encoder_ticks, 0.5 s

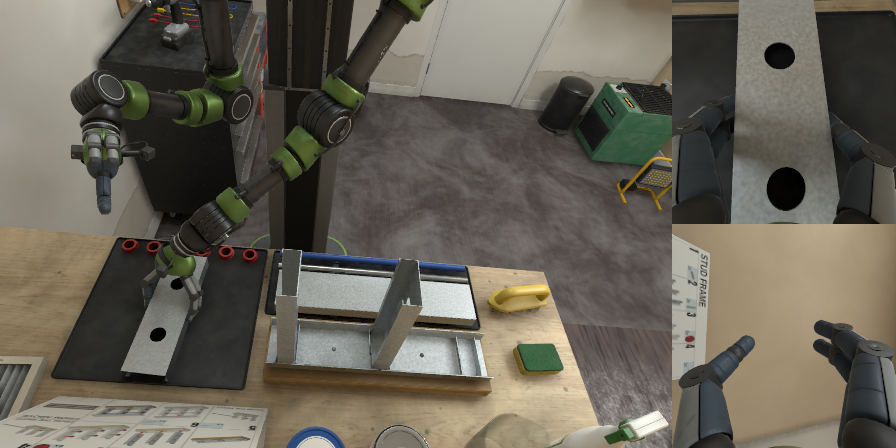R joints 37 -10 133 47 -73 -60, 526 -316 1332, 88 39 27, -35 17 92, 65, tips 0 -42 146, 12 41 147, -12 41 147. L joints -52 30 39 35 -20 86, 528 -303 928, 63 -15 -77, -24 -97 0, 86, tips 0 50 145, 12 -54 147, -12 -52 147. Torso joints 818. Base. Camera 984 -19 1801, -64 10 -76, 4 99 10
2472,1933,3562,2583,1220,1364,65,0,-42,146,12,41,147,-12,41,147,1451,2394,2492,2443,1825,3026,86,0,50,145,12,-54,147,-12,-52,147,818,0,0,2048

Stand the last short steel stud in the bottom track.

2472,1932,3563,2583,1221,1364,66,0,-42,146,12,41,147,-12,41,147,1452,2345,2659,2318,1723,3163,71,0,2,131,12,-8,139,-12,-9,139,818,0,0,2048
